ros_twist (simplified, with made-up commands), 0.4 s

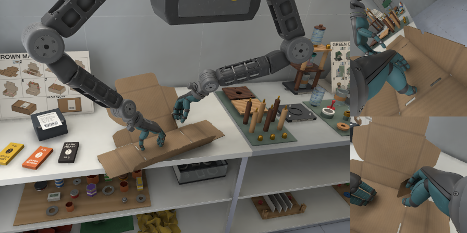R 71 24 73, -26 34 -90, 96 15 -22, 34, tips 15 22 124, 22 70 125, 4 72 125, -12 72 122. L -6 177 16, -1 -1 -100, -3 100 -1, 60, tips 15 -8 123, 20 -84 125, 4 -82 124, -12 -85 122. Base. Camera -872 456 762, 77 -33 -55, -37 -93 5

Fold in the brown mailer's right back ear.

right_twist: {linear: {x: 0.018, y: -0.062, z: 0.010}, angular: {x: -0.03, y: 0.02, z: 0.02}}
right_gripper: {position: 0.014}
right_thumb: {thumb_x: 0.003, thumb_y: 0.039, thumb_z: -0.008}
right_index: {index_x: -0.002, index_y: -0.019, index_z: -0.002}
right_middle: {middle_x: 0.000, middle_y: -0.013, middle_z: -0.002}
right_ring: {ring_x: 0.000, ring_y: -0.007, ring_z: 0.000}
left_twist: {linear: {x: 0.000, y: 0.000, z: 0.000}, angular: {x: 0.00, y: 0.00, z: 0.00}}
left_gripper: {position: 0.059}
left_thumb: {thumb_x: 0.000, thumb_y: 0.000, thumb_z: 0.000}
left_index: {index_x: 0.000, index_y: 0.000, index_z: 0.000}
left_middle: {middle_x: 0.000, middle_y: 0.000, middle_z: 0.000}
left_ring: {ring_x: 0.000, ring_y: 0.000, ring_z: 0.000}
cmd_vel: {linear: {x: 0.000, y: 0.000}, angular: {z: 0.000}}
